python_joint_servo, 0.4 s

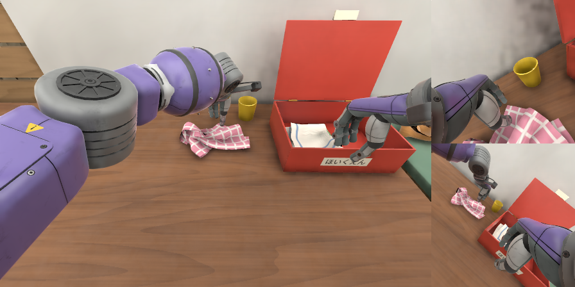R joints 145 78 -106 128 -108 64 -135, 482 -260 157, 0 0 -100, 98 18 0, 28, tips 15 26 124, 21 68 125, 4 68 125, -13 69 121. L joints 121 -4 -107 37 70 -56 61, 733 -16 46, 0 0 -100, -99 -14 0, 28, tips 15 -26 124, 21 -69 125, 4 -69 125, -12 -69 122. Torso joints 328. Base. Head 0 43. Camera 196 0 434, 73 0 -68, 0 -100 0
right.servo_j([2.533, 1.364, -1.848, 2.233, -1.888, 1.110, -2.361])
right.gripper.move(0.028)
right.move_thumb(0.015, 0.026, 0.124)
right.move_index(0.021, 0.068, 0.125)
right.move_middle(0.004, 0.068, 0.125)
right.move_ring(-0.013, 0.069, 0.121)
left.servo_j([2.113, -0.069, -1.869, 0.642, 1.223, -0.978, 1.060])
left.gripper.move(0.028)
left.move_thumb(0.015, -0.026, 0.124)
left.move_index(0.021, -0.069, 0.125)
left.move_middle(0.004, -0.069, 0.125)
left.move_ring(-0.012, -0.069, 0.122)
torso.move(0.328)
base.move(0.000, 0.000, 0.000)
head.move(0.001, 0.750)

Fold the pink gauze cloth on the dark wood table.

right.servo_j([2.531, 1.363, -1.849, 2.233, -1.890, 1.110, -2.359])
right.move_thumb(0.015, 0.026, 0.125)
right.move_middle(0.004, 0.069, 0.125)
left.servo_j([2.040, -0.078, -1.778, 0.605, 1.108, -0.980, 1.058])
left.gripper.move(0.027)
left.move_thumb(0.015, -0.025, 0.124)
left.move_index(0.021, -0.068, 0.125)
head.move(0.003, 0.751)
